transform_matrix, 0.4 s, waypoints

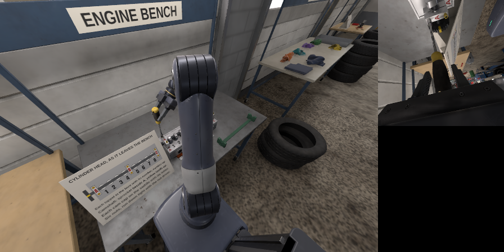R 466 -79 333, 1 73 -68, -100 1 -1, 50. Base. Head -40 48. Camera 1 102 778, 51 -43 -74, -65 -76 0
matrix: -0.005 -1.000 0.013 0.466 -0.681 0.013 0.732 -0.079 -0.732 -0.005 -0.681 0.333; gripper: 0.050
base: 0.000 0.000 0.000
head: -0.704 0.837

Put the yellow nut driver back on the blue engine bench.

matrix: -0.006 -1.000 0.010 0.467 -0.315 0.012 0.949 -0.082 -0.949 0.002 -0.315 0.334
head: -0.701 0.837
